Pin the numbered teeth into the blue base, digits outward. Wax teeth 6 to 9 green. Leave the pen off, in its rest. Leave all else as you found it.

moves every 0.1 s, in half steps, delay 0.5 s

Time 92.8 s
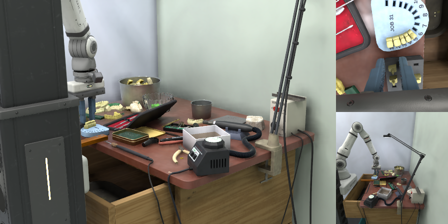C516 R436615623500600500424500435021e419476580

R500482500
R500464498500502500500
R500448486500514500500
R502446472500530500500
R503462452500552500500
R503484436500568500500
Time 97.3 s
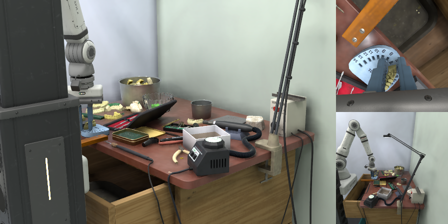C516 R437616606500600500400500494017e420473572

R437496579500432500500
R439502579500432500500
R449506563500448502500
R467512541500470502500
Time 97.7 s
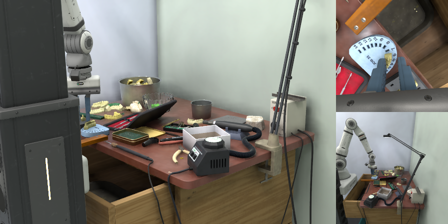C516 R433608611500600500402500479017e415470567

R482514522500488502500
hold
R498502502502500500500
hold
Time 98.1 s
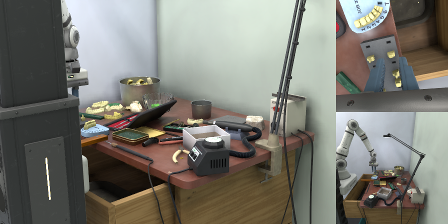C516 R422608624501600500418501442021e411472573

hold
R502508500500500500500
R502516498
R502522498
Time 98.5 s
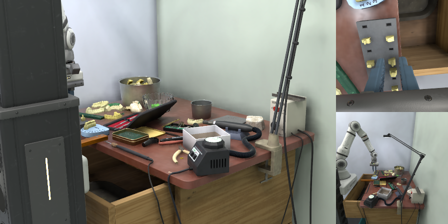C516 R419610628500600499424500435021e409474578

R500522500
R500518500
R500512500
hold
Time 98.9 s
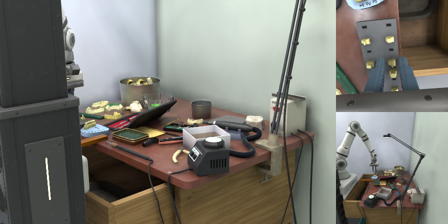C516 R419611628500600500424500435021e409474578

R500502500
hold
R500500500500500500479
hold
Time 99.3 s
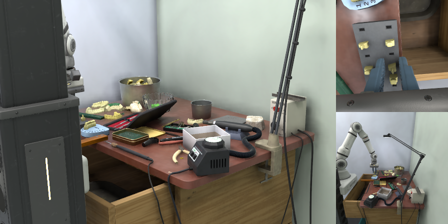C516 R419615628500600500424500435021e410476582

hold
hold
hold
hold
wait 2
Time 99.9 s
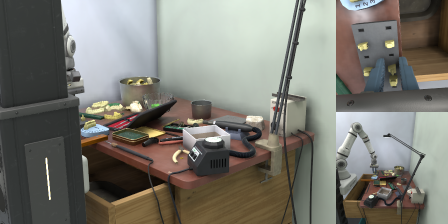C516 R419615628500600500424500435021e410476582

R500484500
R502466496
R514448480500506500500
R531444459500512500500
R555460429500520500500
R570484409500526500500
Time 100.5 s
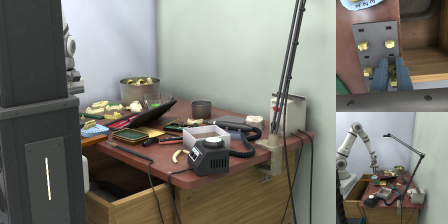C516 R419615628500600500424500435011e410476582

R574502401498528500500
R568508409498526500500
R549516433498516498500
R529522459
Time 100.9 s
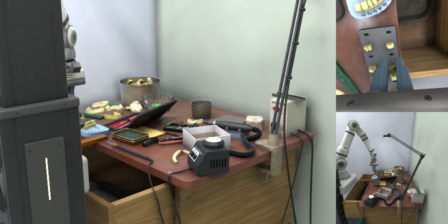C516 R422606624500600500421500438011e410472573

R512516484
R504506496500500500500
hold
hold
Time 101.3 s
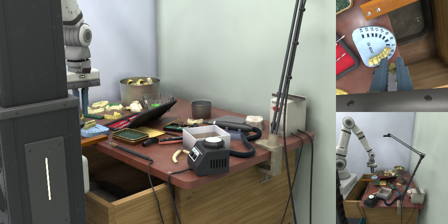C516 R437605604499600500411499455011e415468560

R498512506
R494520510
R492524514
R492522514
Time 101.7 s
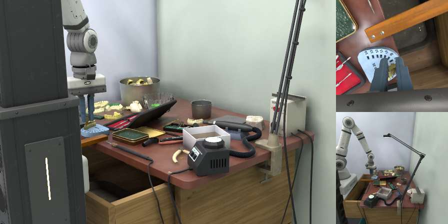C516 R440608601500600500410500456011e417468561

R494516510
R498512506
R500506502
R502506502
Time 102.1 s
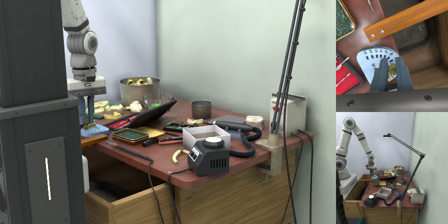C516 R439611602500600500410500456011e418470565

hold
R500504502
R500506500
R500510500
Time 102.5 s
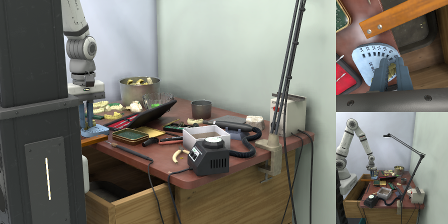C516 R438614604500600500410500456011e420471569

R500510500
R500508500
hold
hold
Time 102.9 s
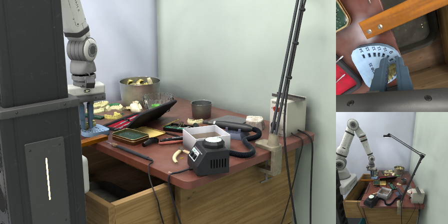C516 R438615604500600500410500456011e420472570

R500504500500500500510
R500504500500500500506
hold
hold
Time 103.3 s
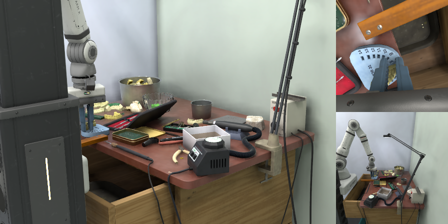C516 R438616604500600500410500456011e421473571

R500498498
R500484500
R498470504
R486456526500496500500
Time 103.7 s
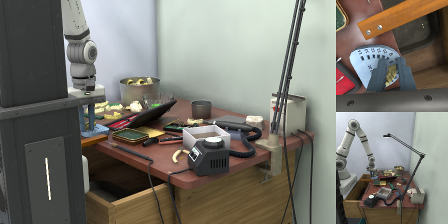C516 R438617604500600500410500456017e421473571

R471456553500490500504
R455470585500484500500
R446488603500482500500
R442500613500480500500
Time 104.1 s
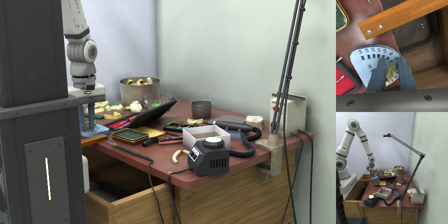C516 R438615604500600500410500456017e421472570

R442502611500480500500
R444502607500482502500
R448502597500482502500
R461508571
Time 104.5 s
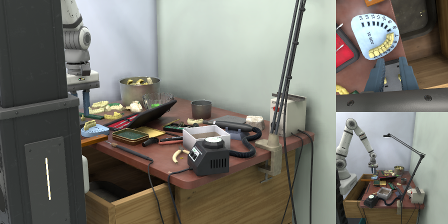C516 R432607616500600500414500449021e415470568

R477514542502494500500
R492512518
R498504506
hold
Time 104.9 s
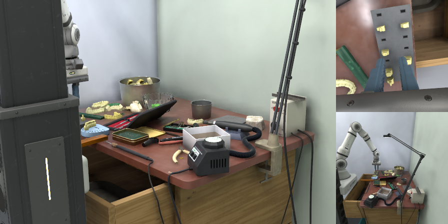C516 R420608638500600499421500438021e410475581

hold
R502506500
R504514498
R502520498
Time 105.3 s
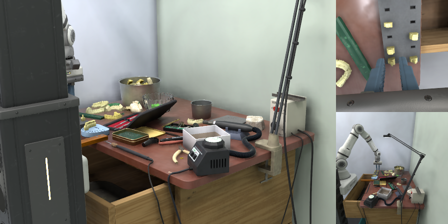C516 R416610646500600500424500435021e408479588

R500522500
R500518500
R500512500
hold
R500502500
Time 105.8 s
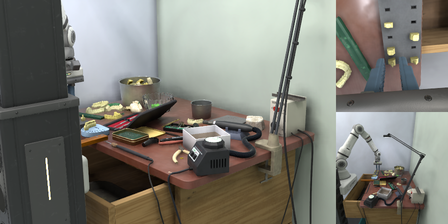C516 R416611646500600500424500435021e408480589

R500500500500500500479
hold
hold
hold
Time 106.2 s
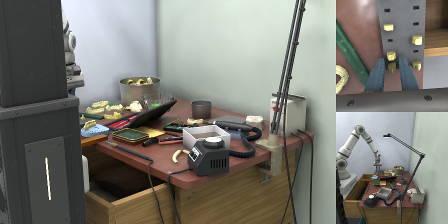C516 R416614646500600500424500435021e409482591

hold
hold
hold
hold
R500494500
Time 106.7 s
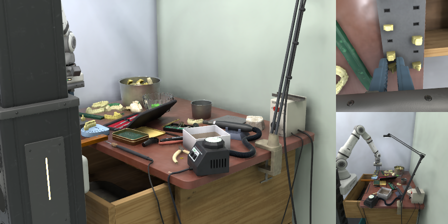C516 R416615646500600500424500435012e409482591

R500490500
hold
hold
hold
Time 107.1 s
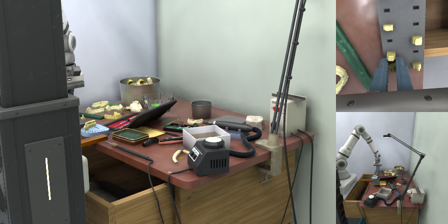C516 R416615646500600500424500435011e409482591

R500482500
R504464494
R519452470502496502500
R537456439502490502500
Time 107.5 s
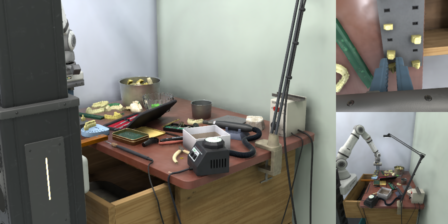C516 R416613646500600500424500435011e409481590

R556470409502484504500
R566488391502482504500
R572500383504482504500
R572500381504482502500
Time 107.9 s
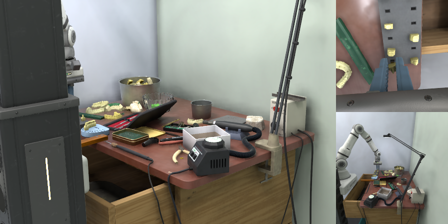C516 R417608644500600501425500434011e409478585

R568502385504482502500
R562506395502482504500
R547516423500488502500
R529522453
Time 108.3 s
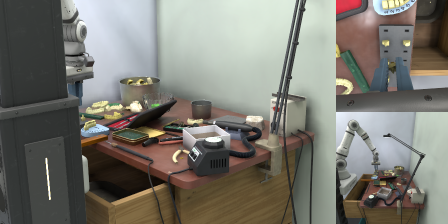C516 R428604627497600502432500427011e412472574

R512518480
hold
hold
hold
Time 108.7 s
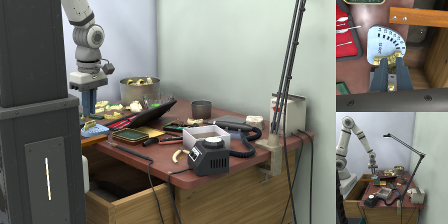C516 R441605604493600505441500419011e417468561

hold
hold
R494508504500498500500
R488518510
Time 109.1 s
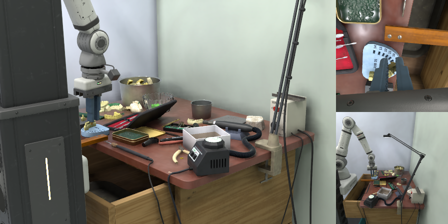C516 R444608600494600504442500419011e420469560

R482524512500498500500
R482522512
R488516508
R494512504
R498508500
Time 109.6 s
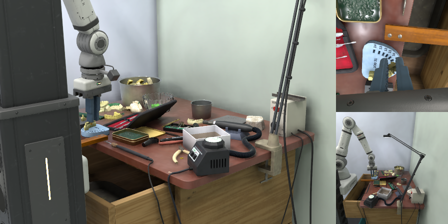C516 R443609601494600504443500418011e421469561

R500504500
R502504500
R502504500
R500506500498500496500
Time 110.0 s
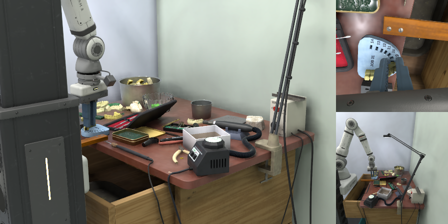C516 R440613603494600504443500418011e422471566

R498508500496500492500
R498510502494500492500
R498508502496500494500
hold
